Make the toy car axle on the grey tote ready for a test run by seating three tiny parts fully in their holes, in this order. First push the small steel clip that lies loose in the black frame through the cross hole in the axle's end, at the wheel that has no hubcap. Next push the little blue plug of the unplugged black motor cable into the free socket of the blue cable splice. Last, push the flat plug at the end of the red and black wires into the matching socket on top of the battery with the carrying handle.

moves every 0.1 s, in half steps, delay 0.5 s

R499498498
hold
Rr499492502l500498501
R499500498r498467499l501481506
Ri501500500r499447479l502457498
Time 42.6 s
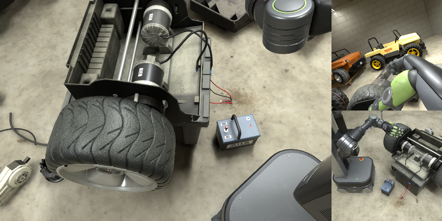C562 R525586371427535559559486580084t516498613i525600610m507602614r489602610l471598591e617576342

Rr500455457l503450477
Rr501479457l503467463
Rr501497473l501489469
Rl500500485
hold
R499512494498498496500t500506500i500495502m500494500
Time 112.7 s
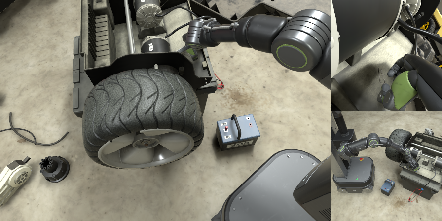C562 R510691406514599497475507597010t519533597i521568597m506550570r488547565l474544558e563605338

Ri500501501
hold
hold
R501504497
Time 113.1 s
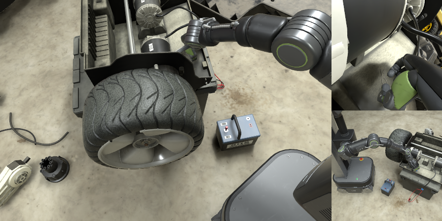C562 R509691405514599495474508596010t519533597i521568597m506550570r488546565l474543558e563606338

hold
hold
hold
R501506497i499501501r499499499
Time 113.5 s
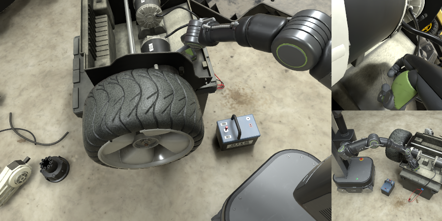C562 R509691405514599495474508596010t519533597i521568597m506550570r488546564l474543558e563606338

hold
hold
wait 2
Rr500500501
hold
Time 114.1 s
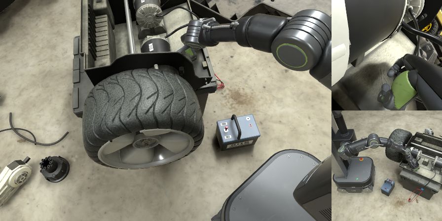C562 R509691405513599495474508596010t519533597i521568597m506550570r488546563l474543558e563606338

Rr500501501
hold
R501506497500498500500i499502501r501501500
R499506498502498499500
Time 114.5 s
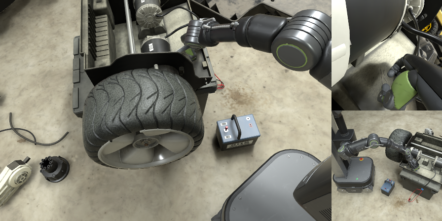C562 R509691405513599495474508596010t519533597i521568597m506550570r487546563l474543558e563606338

R498506501503498501500
R497506504
R499506507t499499501i499502502
R500506509
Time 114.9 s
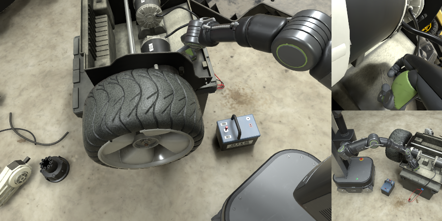C562 R509691405513599496474508596010t519533597i521568597m506550570r487546564l474543558e563606338

R502506508
R502506508
R502506508
R503506505r500499501
